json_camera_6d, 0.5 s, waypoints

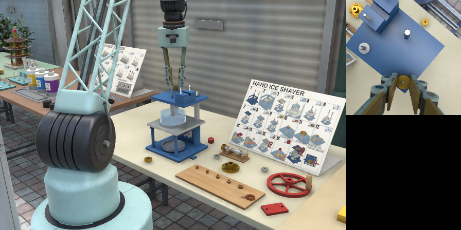R 11 -135 1578, 3 94 35, -98 -5 21, 29. Base. Camera 686, -3 -94 -35
{"arm": {"position": [0.011, -0.135, 1.578], "rotation": [-0.210, 0.344, -0.915, -0.977, -0.045, 0.208], "gripper": 0.029}, "base": [0.000, 0.000, 0.000]}

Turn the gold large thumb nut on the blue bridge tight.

{"arm": {"position": [0.011, -0.134, 1.577], "rotation": [-0.862, 0.194, -0.468, -0.506, -0.289, 0.813], "gripper": 0.021}, "base": [0.000, 0.000, 0.000]}
